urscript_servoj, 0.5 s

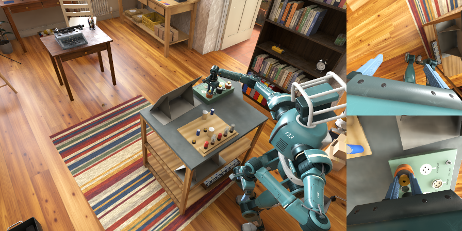R joints 58 74 -52 57 -101 92 119, 419 -642 106, 0 0 -100, 66 -75 0, 27. L joints 111 67 -101 123 -78 93 -124, 367 271 208, 0 0 -100, 0 -100 0, 110. Torso joints 356. Base. Camera 770 847 1282, -3 -71 -70, -100 -1 5
servoj([1.0167, 1.2882, -0.8991, 1.0004, -1.7697, 1.6034, 2.0759]) # right
rq_move(193) # right
servoj([1.9433, 1.1647, -1.7655, 2.1468, -1.3685, 1.6221, -2.1705]) # left
rq_move(0) # left
set_torso([0.356])
set_base([0.000, 0.000, 0.0000])

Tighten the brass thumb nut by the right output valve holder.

servoj([1.0013, 1.2830, -0.8723, 0.9979, -1.7819, 1.6107, 2.7288]) # right
rq_move(157) # right
set_base([0.000, 0.000, 0.0002])
